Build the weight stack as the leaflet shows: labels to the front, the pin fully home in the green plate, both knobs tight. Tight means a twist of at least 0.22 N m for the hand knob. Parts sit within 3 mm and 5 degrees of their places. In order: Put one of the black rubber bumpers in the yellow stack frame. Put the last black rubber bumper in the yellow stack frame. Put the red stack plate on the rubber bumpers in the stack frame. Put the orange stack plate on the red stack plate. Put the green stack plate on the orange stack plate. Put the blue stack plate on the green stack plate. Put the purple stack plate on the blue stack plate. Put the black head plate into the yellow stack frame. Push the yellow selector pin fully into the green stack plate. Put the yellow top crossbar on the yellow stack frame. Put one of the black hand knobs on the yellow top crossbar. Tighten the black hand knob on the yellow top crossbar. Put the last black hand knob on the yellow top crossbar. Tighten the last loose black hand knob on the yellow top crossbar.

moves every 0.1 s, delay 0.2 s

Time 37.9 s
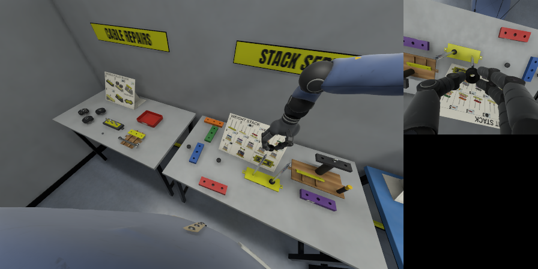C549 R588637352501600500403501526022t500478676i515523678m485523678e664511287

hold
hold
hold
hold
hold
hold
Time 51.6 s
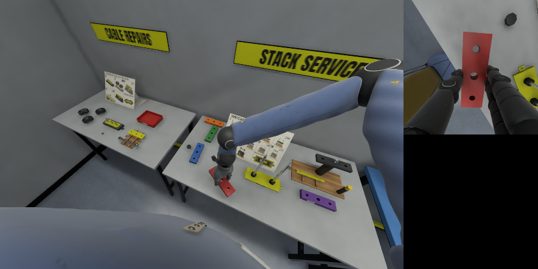C549 R527685329500600502586498551049t500471690i515543692m485542692e618544334

R516460504500528500500e521469482
R518461505500529500500e525471479
R519462505500529500500
R520463506500529500500m500432481
R521464506500529499500
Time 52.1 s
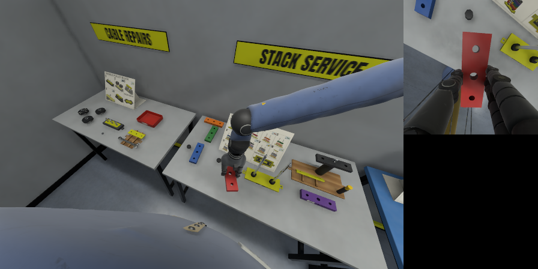C549 R537665331500600502600500497049t500471690i515542692m485542692e631529325

R522466506500529499500
R524468506500528500500e524478472
R526471506500528500500e525481471
R528472507500529499500
R529475507500529499500
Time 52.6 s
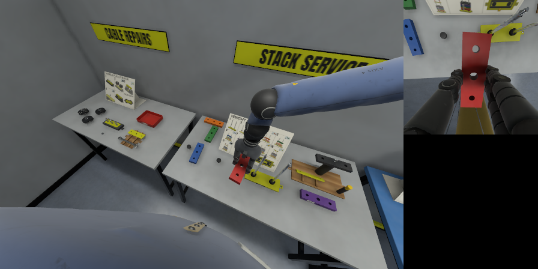C549 R550648335500600501583501444049t500471690i515542692m485542692e644517312

R530478508500529500500
R532481507500529500500
R534483507500528499500e521493471
R535486507499528499500e518491472
R536488508499529499500e513482473
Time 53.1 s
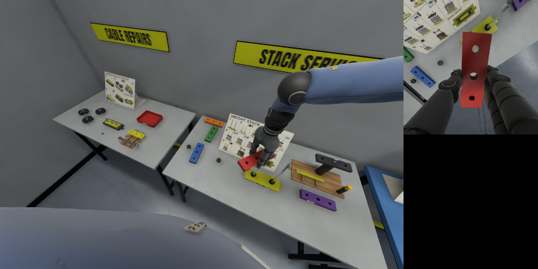C549 R567638339500600501539501408049t500471690i515542692m485542692e658513296

R538492508500529499500e513485473
R539494508500528499500e517499474
R537500506500525500500e517508477
R533503506500522500500
R523506505500516499500
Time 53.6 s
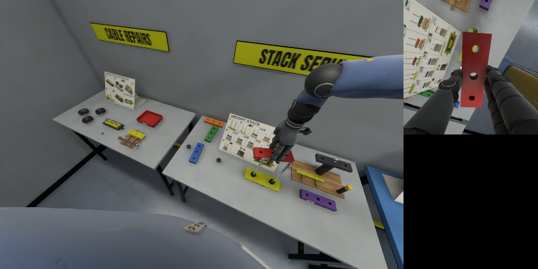C549 R589635344500600500484500401049t500471690i515542692m485542692e667508282

R513508503500510499500
R504508501
R499506499
R497501499500500499500
hold
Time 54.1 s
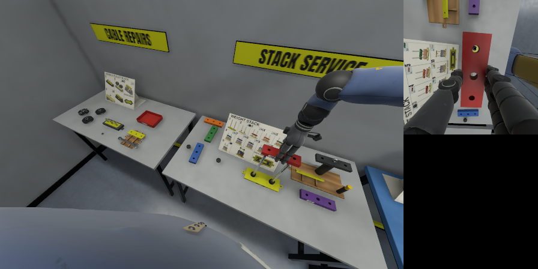C549 R601642347500600500458500409049t500470690i515542692m485542692e671514277

hold
hold
hold
R498500499499499500500
R498506499
R499508499
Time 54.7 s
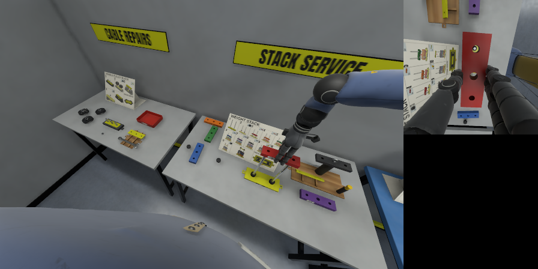C549 R601644347500600500458500409049t500470690i515542692m485542692e671515278

R499508500
R498508499e499505503
R498506499
R498500499
hold
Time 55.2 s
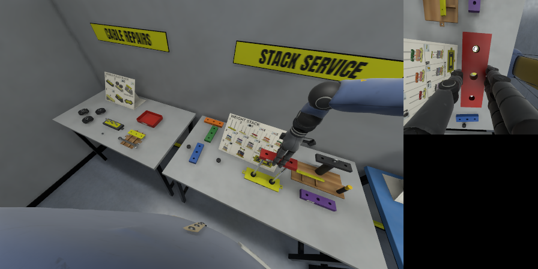C549 R601651346500600499459500409049t500470690i515542692m485542692e671519280

hold
R499503500499500500500
R499514500498500500500
R499527500497500501500
R499536500496500502500
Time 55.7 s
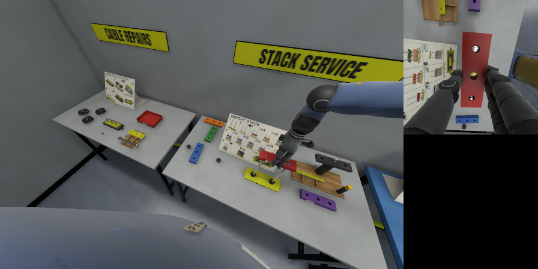C549 R601654347500600499459499409049t500470690i515542692m485542692e671521281

R499542499496500502500e497528513
R499545499497500501500e496529513
R499546499e497531511
R499546498e497533509
R499541498e496530508
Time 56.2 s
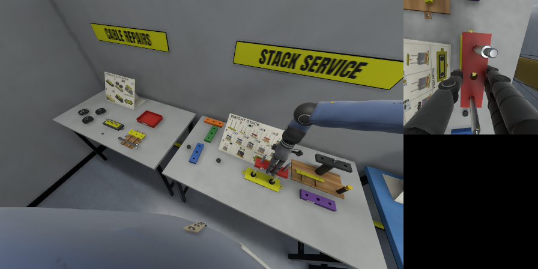C549 R601677347498600493459492409049t500470690i515541692m485541692e669536288

R499536498
R499524498
R499515498
R499508498
R499504498e502511497
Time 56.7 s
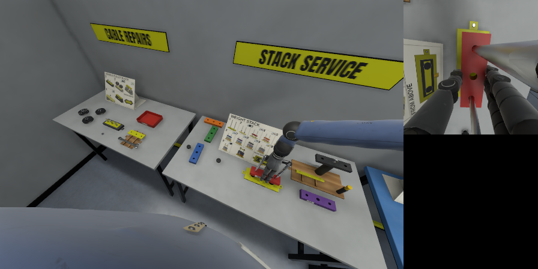C549 R601702347498600492459492409049t500469690i515541692m485541692e667553293

R499499498e502509497
Re502503497
hold
hold
Rt500567477i500474498m500474498
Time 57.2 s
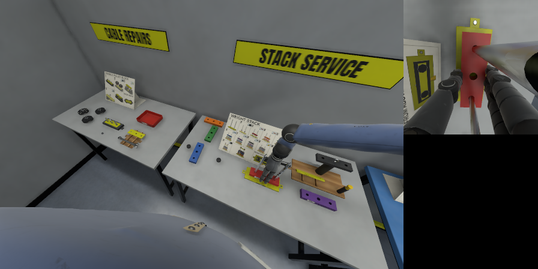C549 R601705347498600493459493409049t500469690i515541692m485541692e667556292

Rt500553485i500486499m500486499
Rt500513499i500511499m500507499
Rt500469498i500525494m500527493
Rt500442491i500537489m500539489
Rt500439487i500530491m500531491
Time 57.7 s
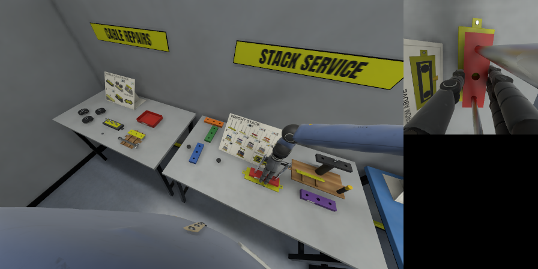C549 R601705347498600494459494409051t500475690i515548691m485548691e667557292

Rt500462489i500522492m500523492
Rt500483493i500513495m500511495
hold
R499498500t500497498i500504498m500503498
R499490499
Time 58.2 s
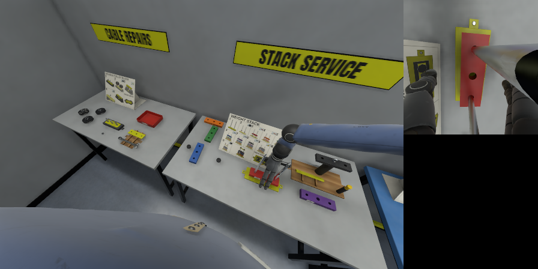C549 R601705347498600493459492409152t500411678i515587680m485587680e667557293

R499480499
R498470500
R498462500
R498457500
R498457500500500500500e504474492
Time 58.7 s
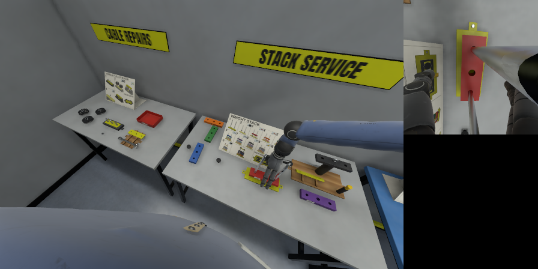C549 R601697347498600493459493409152t500408676i515590678m485590678e669552291

R494459502501500502500e505475490
R489462503503500503500e506480488
R480467508504500502500
R471471514504500500500
R464473519503500498500
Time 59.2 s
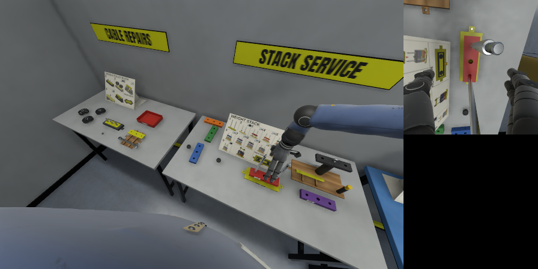C549 R599675348495600496459495409152t500408676i515590678m485590678e672538285

R460475521501500497500e475486532
R463477520499500497500e472484533
R469480516499500497500e474487528
R478484511
R487489506
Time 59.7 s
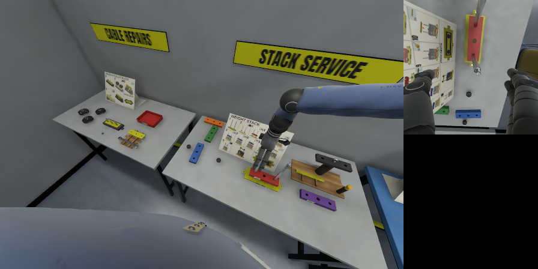C549 R581661357499600500459499409152t500408676i515590678m485590678e660530299

R493494502
hold
hold
hold
hold
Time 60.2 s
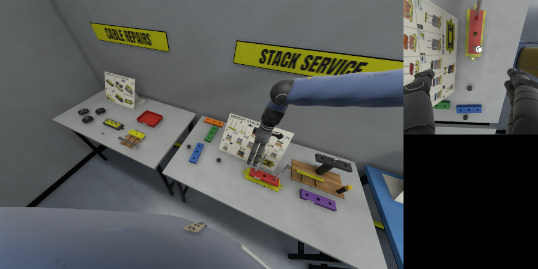C549 R574656361500600500459500409152t500408676i515590678m485590678e655526304

B500501500
B500507500
B499518500
B498531501
B498542501
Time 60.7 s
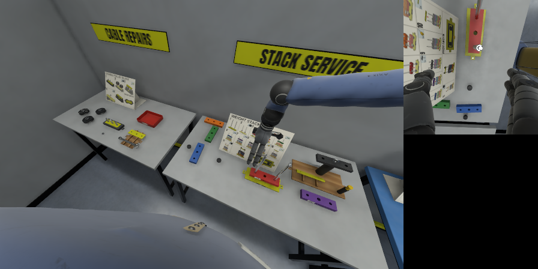C549 R574656361500600500459500409152t500408676i515590678m485590678e654527305

B498550501
B498557502
B497561502
B497561501
B497559501
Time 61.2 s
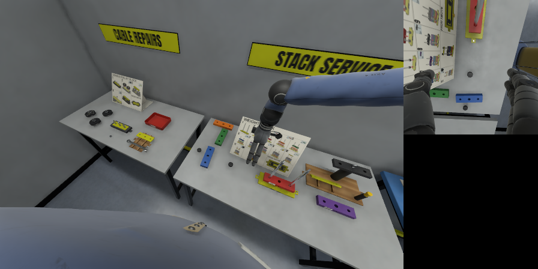C549 R573656361500600500459500409152t500408676i515590678m485590678e654527305

B498554502
B498546502
B498536501
B499524501
B500511500
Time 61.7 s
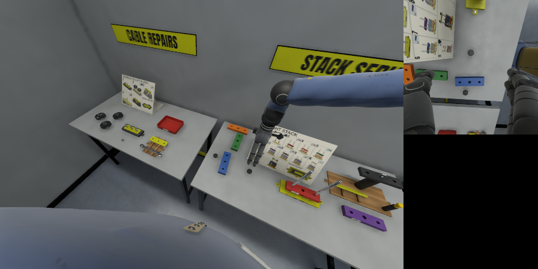C549 R575656360500600500459500409152t500408676i515590678m485590678e657527303

hold
hold
hold
hold
hold
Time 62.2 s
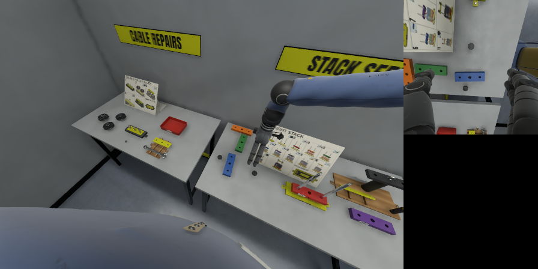C549 R575656361500600500459500409152t500408676i515590678m485590678e655527304

hold
hold
hold
R499502507500502500500t500507500i500493500m500493500
R498506516500505500500t500512500i500488500m500488500
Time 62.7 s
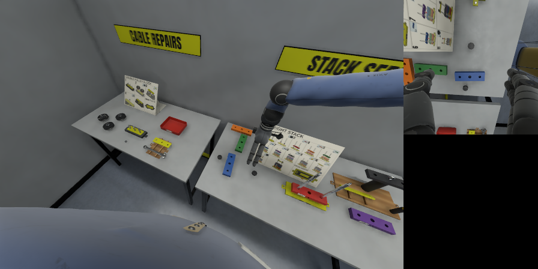C549 R574656361500600500459500409152t500408676i515590678m485590678e655527304

R496510525500511500500t500512500i500489500m500488500
R494512532500517500500t500509500i500490500m500489500
R491513537499523500500t500507500i500490500m500490500
R490514539499528500500t500506500i500497500m500496500e480521522
R490514538499529499500t500506500i500497500m500496500e477520523
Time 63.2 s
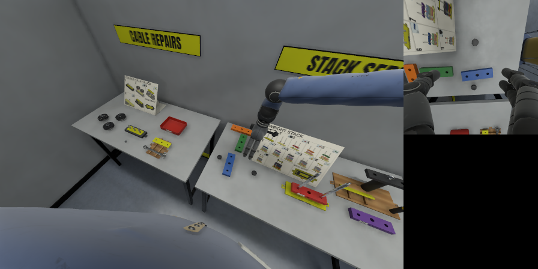C549 R573660372499600499444499417132t500422677i515577679m485576678e650532310

R490513536499529499500t500497500i500499500m500498500e476520522
R490512534498529499500t500503501i500492500m500492500e474519522
R491512534498530498500t500502500i500497500m500499500e470509523
R492512534499530497500t500509500i500496500m500495500e467508523
R492512534499529497500t500501499i500501500m500502500e471517520
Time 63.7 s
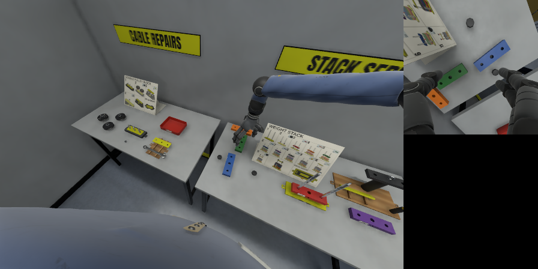C549 R568669392498600495409496459120t500426677i515570679m485568678e637542322

R494511532499529497500e473522518
R496511530499529497500m500503500e472520517
R498512530500529497500e469510517
R499511530500528497500e468511517
R499511528500528496500e469520513
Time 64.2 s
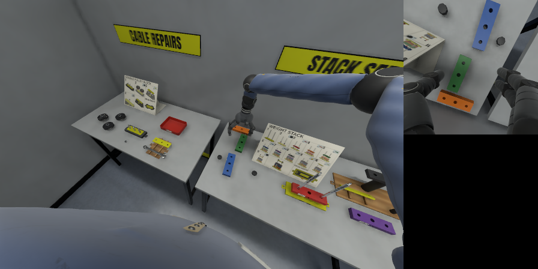C549 R565676411498600491401500516115t500430677i515568679m485568678e621550333

R500512526500529496500e470524512
R503510526501529496500e470520512
R505510525501529496500e467514511
R505510524502529496500e468517511
R506510523503529496500e471522509
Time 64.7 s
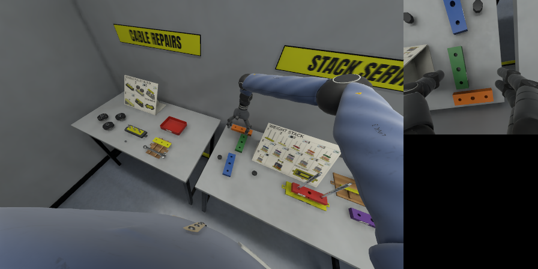C549 R566683427499599490426506567116t500430677i515568679m485568678e604558340

R508511521503529496500
R511510520503529496500
R511511519503528497500
R512511518504528497500
R514512516505529497500e469524503
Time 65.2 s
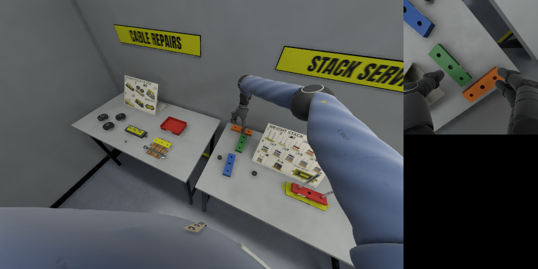C549 R571690440500600493474507596116t500430677i515568679m485568678e589568344

R516513514505529498500e472520501
R516513512505526498500e476517501
R514513509505522498500e481518499
R510512505505514499500
R506510501503508499500
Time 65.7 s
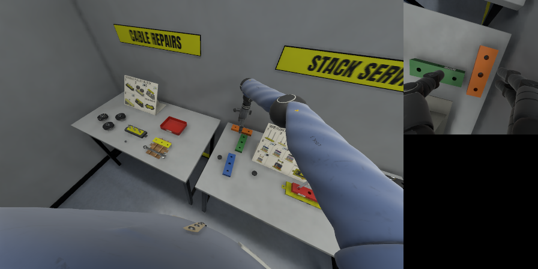C549 R580697450501600499529501596116t500430677i515568679m485568678e576578345

R502506498e485512498
R497500497e495504499
Re499502498
Re496505498
R499498495501500500500e495507499
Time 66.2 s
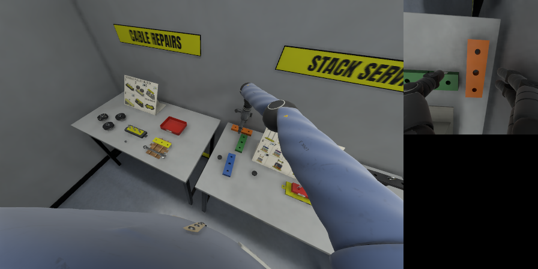C549 R583702453502600503543497590116t500430677i515568679m485568678e572582344

Re495507499
hold
hold
hold
hold
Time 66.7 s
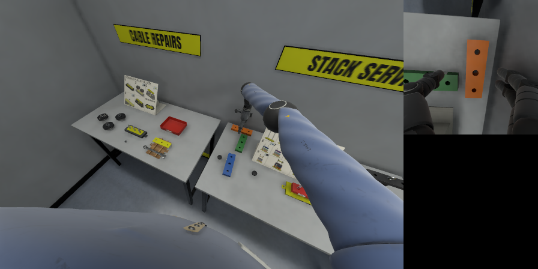C549 R583703453502600503543496590116t500430677i515568679m485568678e572583344

R500505494e495507499
R501513493e495511498
R500517493e493514498
R500517494e490517497
R499515495e488517497
R498511496e489515497
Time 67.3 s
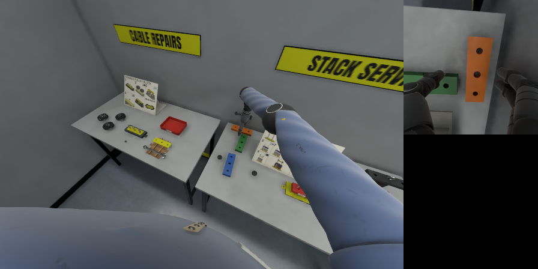C549 R584709452502600503543497590116t500430677i515568679m485568678e572585344

R499504496e494510498
R499500496e496507499
Re497505499
hold
R499498495500500500500
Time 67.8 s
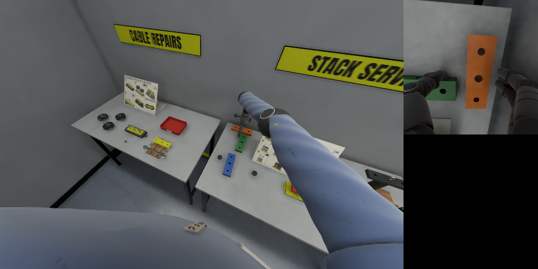C549 R584714452502600503543497590116t500430677i515568679m485568678e569590343

hold
Rt500506502i500498501m500498501
Rt500533509i500487506m500488506
Rt500564507i500469510m500464510
Rt500587493i500451509m500450509
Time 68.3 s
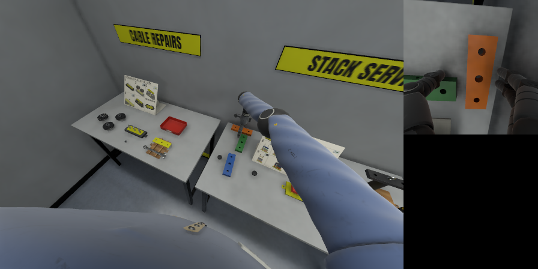C549 R584714452501600503543497590111t500433678i515567679m485567679e569590343

Rt500585474i500457505m500457505
Rt500569470i500467501m500463501
Rt500567469i500465499m500460499
Rt500565468i500458499m500452498
R499502496t500570461i500450498m500445497
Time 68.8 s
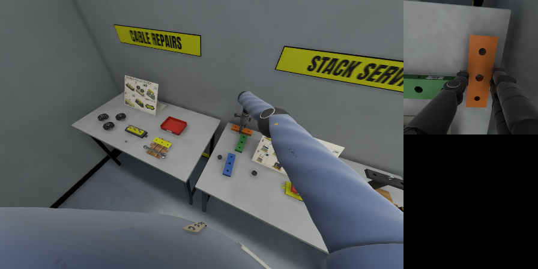C549 R584713453502600504543496590049t500487688i515559690m485559690e569590344

R499497495t500574456i500445497m500439495
R499489494t500575455i500440495m500435493
R499478493t500576454i500435494m500430491e521478503
R499465493t500577452i500431491m500425489e532466503
R498453489500498500500t500578453i500427489m500422486e539462501
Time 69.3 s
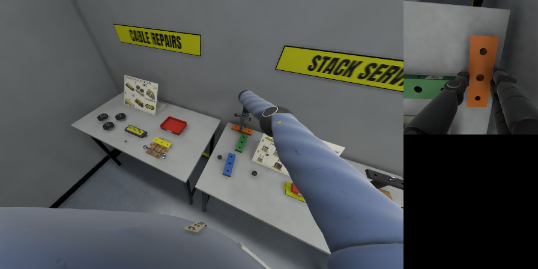C549 R584712451502600503543497590049t500486688i515558690m485558690e570588343

R494448483500495500500t500581449i500425487m500419483e544462496
R492446479500493500500t500583450i500424485m500419481
R490447476500491500500t500587447i500427484m500421480
R489449473499489500500t500590447i500430483m500423479
R489450470499487500500t500594444i500431482m500425478e530460489
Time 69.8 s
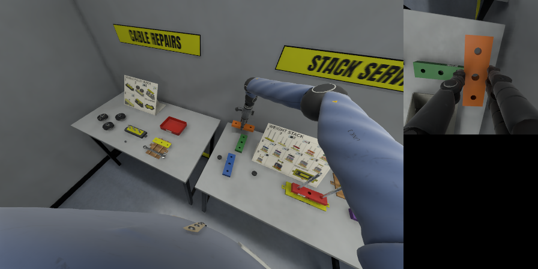C549 R581689444502600504535496593048t500474690i515545692m485545692e598565341

R488452468499485500500t500594446
R490453465499484500500t500597443i500433482m500431481
R491455463498483500500t500597444m500431480
R493456462498481500500t500598441e522466484
R495458461498479500500t500598443e521464482
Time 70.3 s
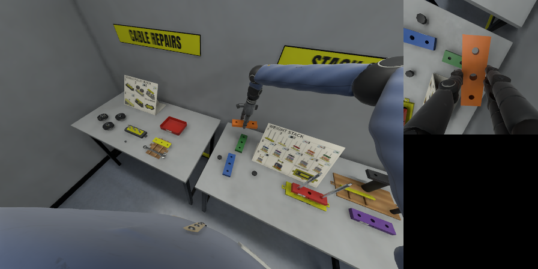C549 R576666426502600504509495600048t500470690i515541692m485541692e620543333

R498460459499477499500t500598441e521464480
R501462457499475499500t500598443
R506464456498472500500t500599441
R511468457498471500500t500598443
R516472459498470499500t500599441e523472472
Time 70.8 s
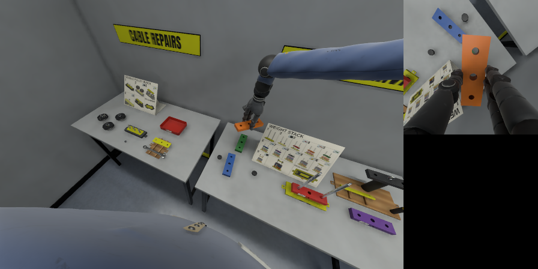C549 R575647404501600505465496594048t500470690i515541692m485541692e635523321

R520476461498470499500t500598443e522474471
R524480463499470499500t500599441e523478469
R528483465499469499500t500598443e524481467
R532486467499469499500t500599441e524484466
R535488470499470500500t500598443e523489466
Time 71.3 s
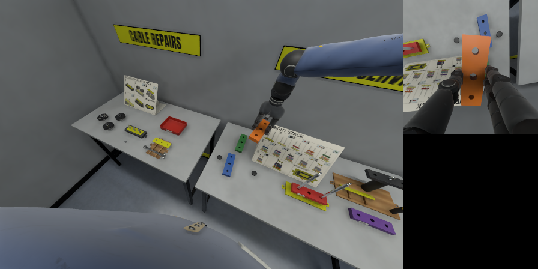C549 R587637382501600504419498559048t500470690i515541692m485541692e649509304

R538491472499470500500t500599441e522489465
R540492473499470499500t500598443
R543493473500470499500t500599441
R544495474500470500500t500598443e529511460
R546496476499471499500t500599441e528514461
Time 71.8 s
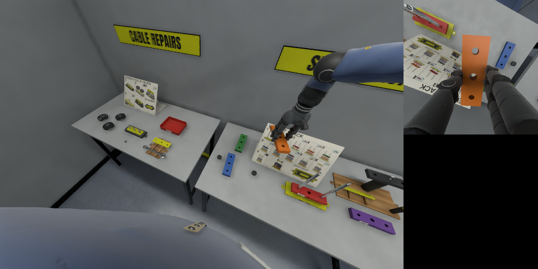C549 R608634366500600502400500503048t500470690i515541692m485541692e662502284

R547498477499472499500t500598443e521506464
R546497478500472500500t500599441e520508463
R546497478500472500500t500598443e522517462
R546498478500473499500t500599441
R546498478500474499500t500598443
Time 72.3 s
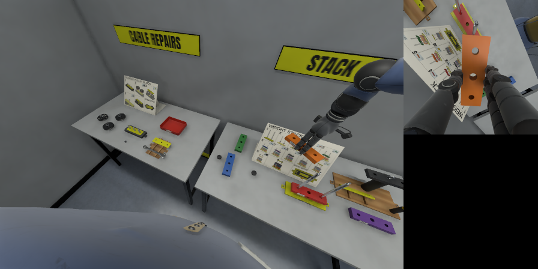C549 R635636353499600501414500449048t500470690i515541692m485541692e675506263

R545498478499475499500t500599441
R542498478499477500500t500598443e513514469
R534497479500481500500t500599441e513517470
R525497480500486499500t500598443
R513496483500491499500t500599441
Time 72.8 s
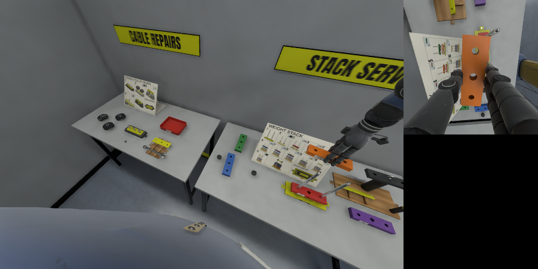C549 R661638342499600500447500415048t500470690i515541692m485541692e684512244

R503496489500496500500t500598443
R499494496t500599441
Rt500598443
Rt500599441
Rt500598443
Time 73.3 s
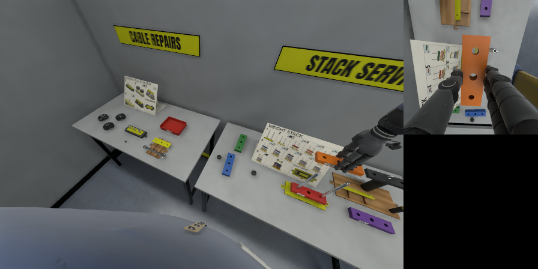C549 R667639336500600501458501409048t500470690i515541692m485541692e687516235

Rt500599441
Rt500598443
Rt500599441
Rt500598443
R496494496t500599441
R494494490t500598443
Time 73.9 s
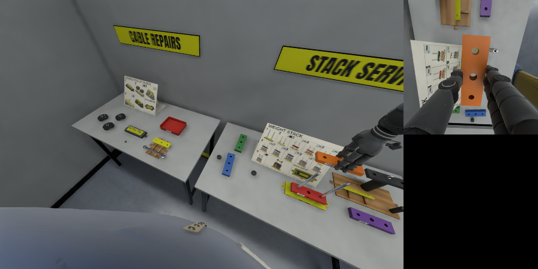C549 R667639336500600500457501410048t500470690i515541692m485541692e687516235

R491494483t500599441
R488494477t500598443
R487495475t500599441e502501483
R488496476499499501500t500598443e502501484
R490498481t500599441
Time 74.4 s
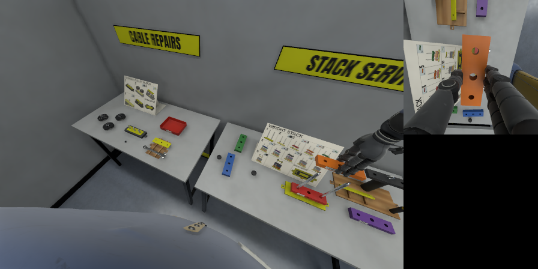C549 R664640329500600501457501410048t500470690i515541692m485541692e688517229

R494502489499500500500t500598443
R496504496t500599441
Rt500598443
Rt500599441
R498493498t500598443
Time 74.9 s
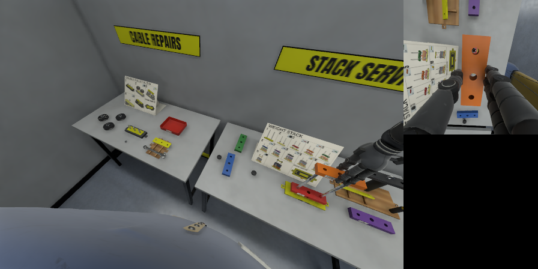C549 R660643321500600500458500409048t500470690i515541692m485541692e689519225

Rt500599441
Rt500598443
Rt500599441
Rt500598443
Rt500599441
